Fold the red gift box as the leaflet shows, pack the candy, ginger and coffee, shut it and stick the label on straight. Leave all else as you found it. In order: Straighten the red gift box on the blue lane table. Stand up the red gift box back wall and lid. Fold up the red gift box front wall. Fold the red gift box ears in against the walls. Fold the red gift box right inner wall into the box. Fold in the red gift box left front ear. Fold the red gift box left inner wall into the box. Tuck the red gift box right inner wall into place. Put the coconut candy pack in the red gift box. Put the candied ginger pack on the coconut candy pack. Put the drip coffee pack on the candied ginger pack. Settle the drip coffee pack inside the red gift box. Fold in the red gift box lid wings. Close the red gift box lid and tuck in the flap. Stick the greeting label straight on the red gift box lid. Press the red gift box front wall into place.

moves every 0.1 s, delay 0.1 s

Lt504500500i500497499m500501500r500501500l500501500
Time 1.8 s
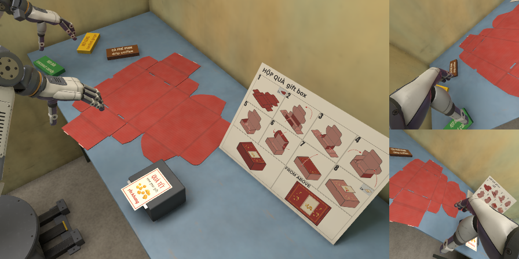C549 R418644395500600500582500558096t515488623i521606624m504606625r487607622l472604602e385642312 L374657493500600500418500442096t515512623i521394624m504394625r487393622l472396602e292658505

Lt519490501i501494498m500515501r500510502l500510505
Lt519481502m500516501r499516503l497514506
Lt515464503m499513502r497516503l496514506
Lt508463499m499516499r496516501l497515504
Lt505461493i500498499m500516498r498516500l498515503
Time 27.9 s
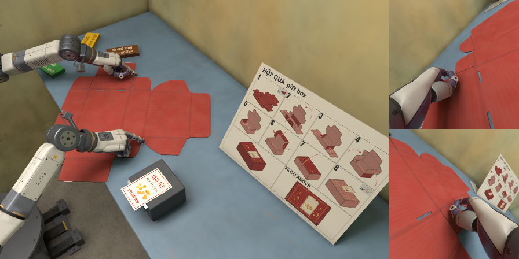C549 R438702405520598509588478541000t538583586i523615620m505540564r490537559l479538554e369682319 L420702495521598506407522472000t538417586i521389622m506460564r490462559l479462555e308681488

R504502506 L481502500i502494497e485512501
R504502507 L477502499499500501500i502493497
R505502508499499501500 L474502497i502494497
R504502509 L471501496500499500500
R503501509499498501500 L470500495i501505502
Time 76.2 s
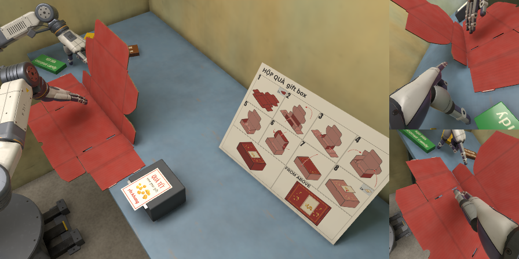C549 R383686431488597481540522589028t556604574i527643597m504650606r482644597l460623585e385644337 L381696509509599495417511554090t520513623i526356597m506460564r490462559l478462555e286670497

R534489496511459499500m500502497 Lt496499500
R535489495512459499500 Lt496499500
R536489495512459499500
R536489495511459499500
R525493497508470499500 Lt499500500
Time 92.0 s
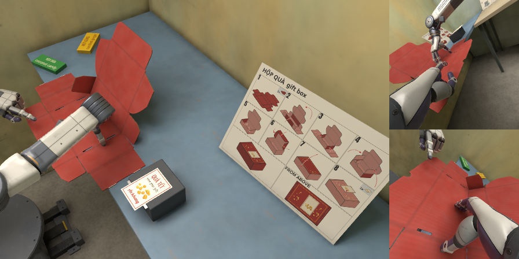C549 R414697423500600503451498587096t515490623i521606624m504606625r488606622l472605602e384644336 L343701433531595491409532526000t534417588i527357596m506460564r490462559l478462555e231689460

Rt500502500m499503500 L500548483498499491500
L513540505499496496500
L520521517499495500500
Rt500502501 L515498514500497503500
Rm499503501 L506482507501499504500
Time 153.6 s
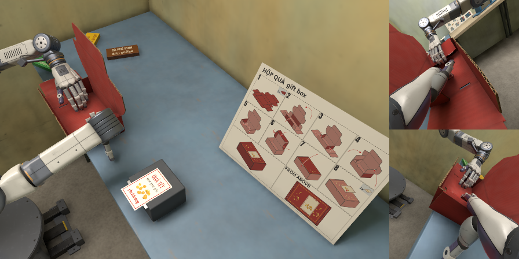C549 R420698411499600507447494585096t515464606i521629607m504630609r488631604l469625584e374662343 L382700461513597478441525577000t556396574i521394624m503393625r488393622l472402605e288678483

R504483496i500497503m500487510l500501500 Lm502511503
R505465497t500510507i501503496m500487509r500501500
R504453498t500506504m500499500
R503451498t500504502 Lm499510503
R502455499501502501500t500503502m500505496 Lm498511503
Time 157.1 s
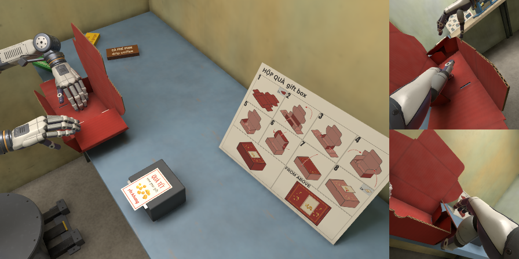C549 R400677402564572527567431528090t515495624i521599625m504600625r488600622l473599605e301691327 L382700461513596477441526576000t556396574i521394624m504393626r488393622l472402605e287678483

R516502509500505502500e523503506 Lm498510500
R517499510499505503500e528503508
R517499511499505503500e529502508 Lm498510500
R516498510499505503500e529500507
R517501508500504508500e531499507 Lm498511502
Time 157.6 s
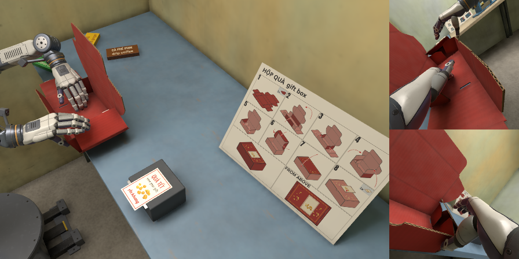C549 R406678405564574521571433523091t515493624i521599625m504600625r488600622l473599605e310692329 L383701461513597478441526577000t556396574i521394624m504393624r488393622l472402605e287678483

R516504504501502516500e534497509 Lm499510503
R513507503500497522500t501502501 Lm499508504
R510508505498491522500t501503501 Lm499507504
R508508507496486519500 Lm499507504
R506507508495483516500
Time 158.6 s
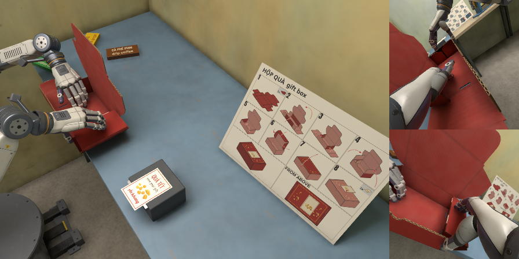C549 R411681410516597521580475555094t516493624i520601625m502601624r488600622l473599605e345683328 L383700461513596477441526576000t556396574i521394624m504393625r488393622l472402605e287678483

Rt500505501i502498501m503497501 Lm500510501
Rt499506501m503496502 Lm501510501
Ri503497501m504495502 Lm501510502
Ri503496501m504494502 Lm501510503
Rt499506501m505494502 Lm501509504
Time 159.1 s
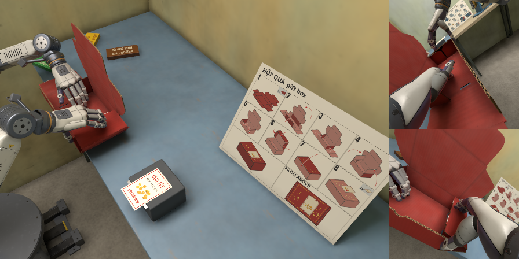C549 R411680411514597521578476558094t516493624i520601625m502602624r488600622l473599605e347682327 L383700461513597478441525576000t556396574i521394624m504393624r488393622l472402605e287678483

Rt498506501i503496501m505493502 Lm501507504
Lm501507504e505503490
Ri503496501m505493502 Le509507478
Rm505492502 Lm500509503e512509469
Rm506492502 L501515499m500510502e514508467
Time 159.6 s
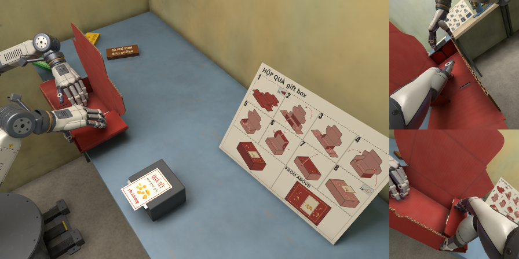C549 R411680411514597521578476558093t516493624i521600625m503602625r488600622l473599605e347682327 L382700461513596477440526576000t556396574i521394624m505392626r488393622l472402605e288680479

Rt498507501m505491502 Lm499510501e515506467
Ri502496501m505491502 Lm499509500e514503470
Rt498507502 Lm499508500
Rm505490502 Lm499508500
Rm504490502
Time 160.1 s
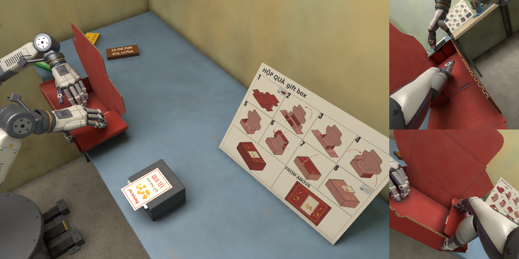C549 R411680411514597521578476558092t515494625i522600625m504602625r488600622l473599605e347682327 L383700461513597477441526576000t556396574i521394624m504394624r488393622l472402605e293683465

R499513505t498505501i501496501m503491502 Lm500508502
Rt500506501i499496501m500496501r500495500l500497501 Lm501508504
Rt500511502i499493501 Lm501507504
Rt501518502i499490501m500494500 L501501503502499504500m501507504e499498508
Rt501516503i500490502 L501483505504497503500m502507504e495496523
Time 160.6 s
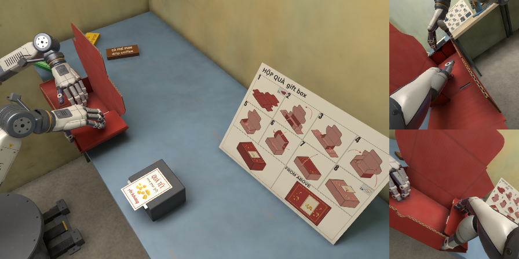C549 R411680411514597521578476558090t514496625i521599625m503602625r488596622l473593608e347682327 L382700461513597478441525576000t556396574i521394624m504393625r488393622l472402605e293683465

Rt501514502r500499500 L496468508505494502500m502508503e489494534
Rt501511501i500491502m501494501l499503499 L487460510505491500500m500500499e483493537
Rt501512501i500490501 L475465512504489501500m499496497e473496535
Rt501514501i500489501m501493501 L466472512502488502500m499494497e469500525
Rt500512501i500490501m501494501 L461476514502487503500
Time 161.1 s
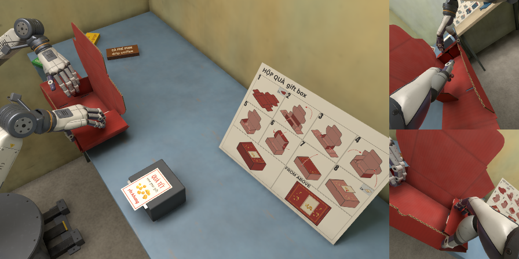C549 R411680411513597521577476559089t515498625i521600625m503603624r488595622l473595607e347682327 L375685465514598488430518569000t556396574i521394624m505397626r488393622l472402605e286681480

Rt500510501i500491502r500499500 L460477513502486504500
Rt500506501i500493502m501495501 L471484510502490503500
Rt500503500i500494501m501496501 L487493506
Rt500501500i500495501m501496501
Rt501500500 L503501502499500501500
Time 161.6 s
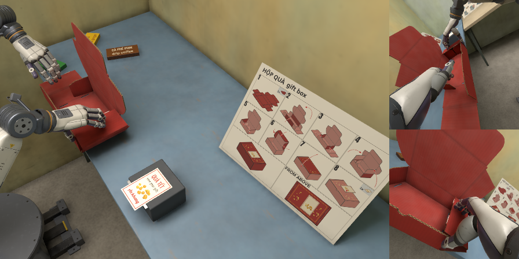C549 R411680411513597521577476559090t515497625i521600625m503603624r488594622l473595607e347682327 L361677470512599492420515558000t556396574i521394624m504394625r488393622l472402605e274682485

Ri500496501m501497501
Rt500500501 Lt501501501
Rt500502500m501496501r500499500l500499501 Lt513513510
Rt500502500 Lt519545531l500499500
Ri501495501 Lt499578546l500497499
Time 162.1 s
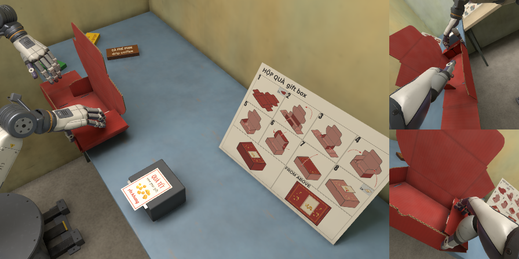C549 R411680411514597521577476559091t515496625i520600625m503602624r488594622l473594607e347682327 L361677470512599492420514558000t562402579i521394624m504394625r488393622l472402605e274682485

Lt455599541l500495498
Lt448575523l500495497
Lt461544504
Lt481519497
Lt490508498
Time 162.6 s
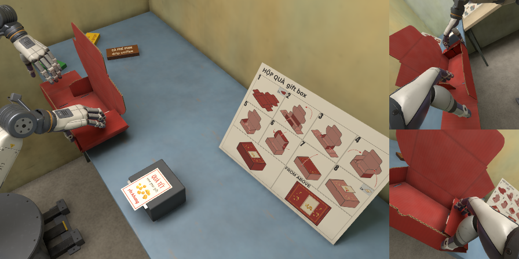C549 R411680411514597521577476559091t515495625i521600625m503602624r488593622l473594607e347682327 L361677470512599492420515558096t523507625i521394624m504394625r488393622l472397603e274682485

Lt517493499i501492497m500509500r499505500l500506503
Rt500501500 Lt519483501i502493497m499516501r499516503l497506503
Ri500496501 Lt517466502i503494497m499516501r498516503l497514506
Lt509464499i502494497m498516499r496516502l497514505
Lt505461493m500516498r498516500l498515504
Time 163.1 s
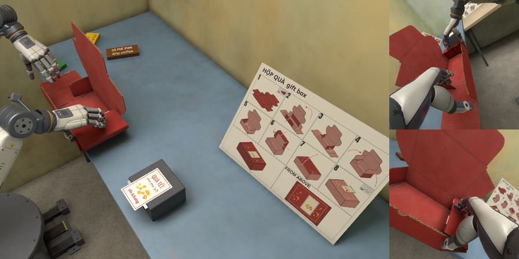C549 R411680411514597521577476559091t515495624i521600625m503602624r488593622l473594607e347682327 L361677470512599492420515558073t537489626i523391623m504410626r486408625l470411609e274682485

Lt503462488m501515497r499516499l499515503
Rt500500501 Lt501464484i501493497m502515497r501516498l500515502
Lt499468479m501514496r502515497l502514501
Lt497472476i501494497m500514495r502515496l504513500
Rt500502500i501498501r500507500l500506498 Lt496480478i500494497m500514494r502514495l505513499
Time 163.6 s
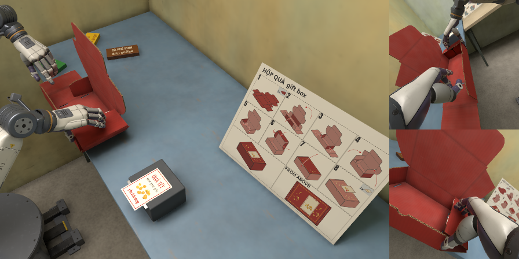C549 R411680412514597521577476559092t515495625i520600625m503602624r488593622l473594607e347682327 L361677470512599492420514558009t541433605i524384620m505433621r486432622l470434613e274682485

Rt500506501i500496502m501495502 Lt496488485i500494496m500513493r502514494l506513498
Rt500510501i500491502m501494502r500498500l500499501 Lt499495492i500494496m501512492r502513494l505513497
Rt500509501 Lt503498496i501494496m501512492r502513493
Rt500509501 Lt503499498m500511491r502512492
Rt500508501m501494501 Lt504500498i501494496m500510491r502512491l503501499
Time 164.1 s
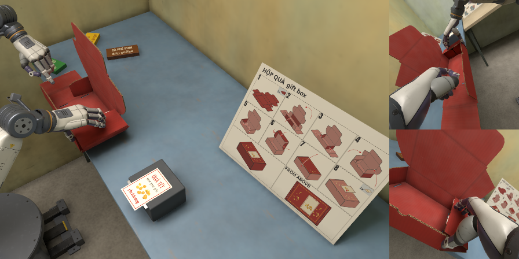C549 R411680411514597521577476559090t515497625i520600625m503602624r488593622l472594607e347682327 L361677470512599492420515558000t540417586i524379617m505453610r489453613l476451610e274682485

Rt500506501i501493501m501495501 Lt504500498i500494496m500509490r501511491
Rt500504501 L502502501t504499498i500494496m500508490r501510490l505501499
Rt500503500i501494501 Lt503499497i500494496m500508489r501509490l506503498
Rt500502500m501496501 Lt504499497i501494496m500507489r501508489
Rt500501500i500495501 Lt504499497i501495496m500506489r501507489l506502499
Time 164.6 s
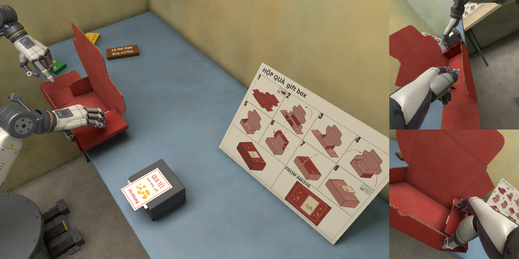C549 R411680411514597521577476559091t515496625i521600625m503602624r488593622l472594607e347682327 L361677470512599492420515558000t545415582i525372612m505467594r491470598l475453610e274682485

Li501495496m501504490r501506489l506503498
Rt500501500i500496501 Lt499501501i500495495m501502492r501504491
Rt500501500 Lt494502504i500495495m500500494r500502493l503500499e504504492
Lt496501503i500495495m500499495r500500494l503501499e509507481
Lt497501502i501495495m500498495r500499495l503502498e513509473
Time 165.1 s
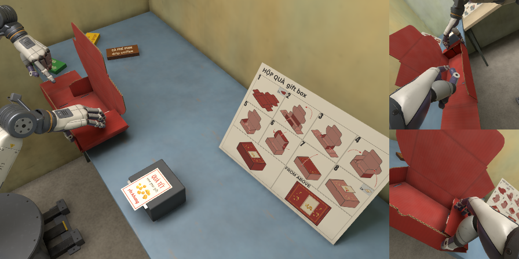C549 R411680412514597521577476559091t515495624i520600625m503602624r488593622l472594607e347682327 L361677470512599492420515558000t545416583i525366607m506471580r492477583l478456608e275682484

Lt497501502i501495495m500498496r500499495l503503498e513508472
Rm501497501 Li501495495m500498496r500499495l503502498
Rt500500501 Lt497500502i501495495m500498496r500499495l503503498
Lt497500501i500495495m500498496r500499496l503503498
Lt497500501i500496494m500498496r500498496l503502498e502501498
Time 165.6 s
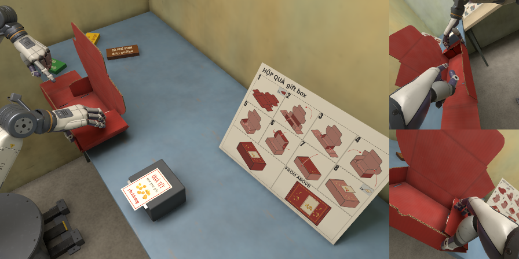C549 R411680412514597521577476559092t515495625i520600625m503602624r488593622l472594607e347682327 L361677470512599492420515558000t541417586i527359601m506468574r492475575l479460605e279685475

Rt500503500i501497501m501496501r500507500l500506497 Li500496494m500497496r500498496l503501498
Rt500507501i501495502m501495502 Li501496494r500498496l503501498
Rt500511501i500490502m501493502r500499500l500499501 L497502502501498501500m500497497r500498496l503502497
L478503501501493502500i501496495m500497497r500498496l503503497e473503509
Rt500508501i500491501m501494501 L458504500502488504500m500497497r500498496l504503497e455507508
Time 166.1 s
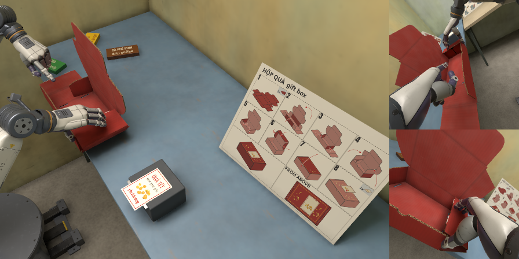C549 R411680411514597522577476559090t515497625i520600625m503602624r488596622l472597606e347682327 L360677470511599493418514556000t538417586i527357598m506464568r492472569l479464602e279685474

Rt500506501i500492501 L446505499503485505500m500497497r499497497l504502497e444505510
Rt500504501i501493501m501495501 L448507497503484507500i500500499m500497498r499497497l503501497e445502509
Rt500503500i501494501m501495501 L456513493504484512500i500501501m500498498r499497497e454495516
Rt500502500m501496501 L468521491505486515500i500502502r500497497l502500498e467490521
Rt500501500i501495501 L485532493504490512500i500502502r500497497l502500497e475491517
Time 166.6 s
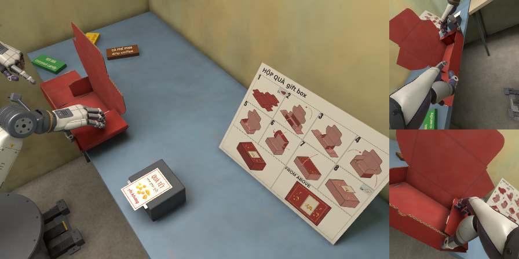C549 R411680412514597521577476559091t515496625i520600624m503602624r488593622l472594608e347682327 L336681468500600500406500534000t538417586i527355595m506460564r491468563l483467598e255687479

L500538501502494508500r500497497l502501497
R499500504499501500500 L499493510499502498500r500497497l502501497e504500498
Lr500497498l502501497
R498500506498501500500i498495501 L498493510498502497500l502501497e505502497
L497492510l501501497e505502497
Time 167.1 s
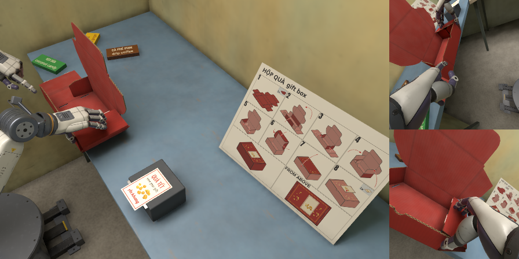C549 R412681410514596524577474559090t515495625i522598625m505600625r488593622l472594608e347682327 L335685464494600501404494529000t538417586i527357597m506460564r491463559l485469593e251685482

Ll501500497e504501498
L499500503500501500500l501500497
Ll501500497
R499503502499500501500t500501500 L499502502500499498500l501501496
R499506503498500502500 L499508499499495494500l501501496
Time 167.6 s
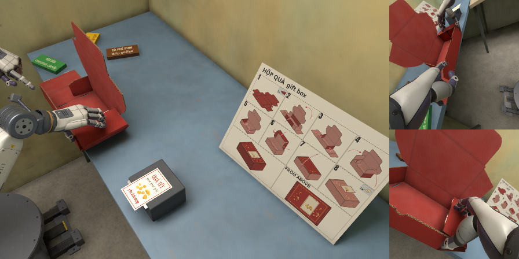C549 R411680412514597522577475559089t515496625i521598625m504600625r488593622l472594608e347682327 L335682466497600500405497531000t538417586i527357597m506460564r491462559l487470588e252686481

R497508502497500503500 L498514494498492490500l501501496
R495511502496500504500 L497515491498491487500l501501496
R500499502500500500500i500500501r500507500l500506497 L500500502500500500500l501501496
Rm500497501 Ll501500496
Ll501500496
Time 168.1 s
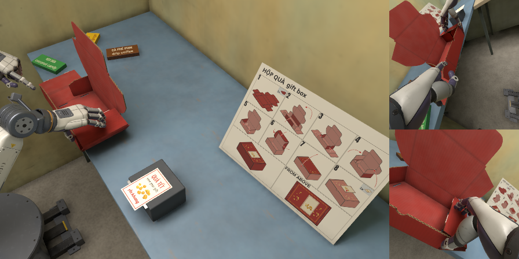C549 R411680412514597522577476559089t515496624i520599625m504600625r488596622l472596606e348682327 L335684465501600499404502527000t538417586i527357597m506460564r491462558l487471583e248687478

R499500502i501496500r500494500l500496502 Ll501500496
Rm500499500l500494503 Ll501500496
Ll501500496
Ri500502500m500500501r500506500l500504498 Ll501500495e504506486
Rt500499500m500501500 Le509511472
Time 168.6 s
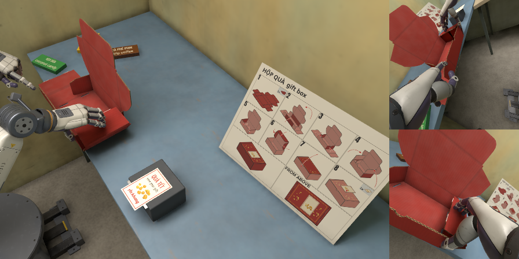C549 R411680412513597522577476559087t515496624i521597625m504598625r488592622l472594608e348682327 L335684465501600499404502527000t538417586i527357597m506460564r491462558l485471580e248687478

Rt500501500i500498500m500499500r500498499l500499501 Ll501500495e513513463
Rt501500500i500501500m501500500r500502499l500502499 Ll501500495e515512463
Ll501500495e516510463
Rt500499500i500501500m500501500 Ll501500495e514507469
Ll500500496
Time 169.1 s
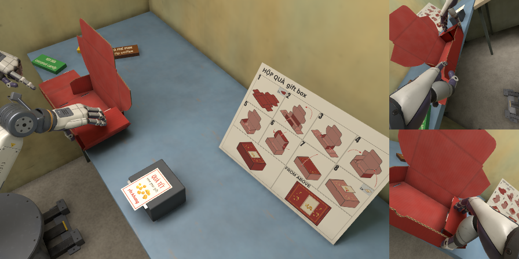C549 R411680412513597522577476559089t515496624i521599625m504599625r488599621l472599605e348682327 L335684465502600499404502527000t538417586i527357597m506460564r491462559l484472573e254692462

Rt500499500 Ll500500496
Ll500499496
Ll500499496
Ll500499497
Ll500499497
R501502501i500500501 L500500500l500498497
R501505502 Ll500498497
R501507502 Ll500498497
